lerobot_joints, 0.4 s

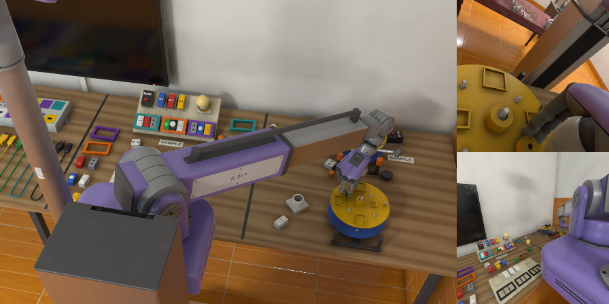R joints 48 77 258 -10 -113 165, 433 -485 100, -1 0 -100, -83 55 0, 18, tips 15 31 122, 24 63 122, 6 65 123, -8 28 64, -17 31 56. Torso joints 702. Base. Camera -623 -305 1312, 68 13 -72, 19 -98 0
{"j1.pos": 47.7, "j2.pos": 77.4, "j3.pos": 258.2, "j4.pos": -9.5, "j5.pos": -113.4, "j6.pos": 164.9, "grip.pos": 20, "thumb_x.pos": 14.8, "thumb_y.pos": 30.7, "thumb_z.pos": 121.8, "index_x.pos": 23.6, "index_y.pos": 63.1, "index_z.pos": 122.4, "middle_x.pos": 6.2, "middle_y.pos": 65.3, "middle_z.pos": 122.6, "ring_x.pos": -7.7, "ring_y.pos": 28.4, "ring_z.pos": 64.4, "little_x.pos": -17.3, "little_y.pos": 31.1, "little_z.pos": 56.4, "t1.pos": 701.8, "forward.pos": 0.0, "left.pos": 0.0, "turn_left.pos": 0.0}

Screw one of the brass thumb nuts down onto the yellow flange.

{"j1.pos": 44.9, "j2.pos": 77.1, "j3.pos": 235.7, "j4.pos": -20.1, "j5.pos": -108.2, "j6.pos": 146.3, "grip.pos": 27, "thumb_x.pos": 14.3, "thumb_y.pos": 26.5, "thumb_z.pos": 120.8, "index_x.pos": 23.2, "index_y.pos": 68.4, "index_z.pos": 122.4, "middle_x.pos": 6.2, "middle_y.pos": 69.7, "middle_z.pos": 122.6, "ring_x.pos": -8.4, "ring_y.pos": 28.4, "ring_z.pos": 66.0, "little_x.pos": -16.5, "little_y.pos": 30.8, "little_z.pos": 57.7, "t1.pos": 701.8, "forward.pos": 0.0, "left.pos": 0.0, "turn_left.pos": 0.0}
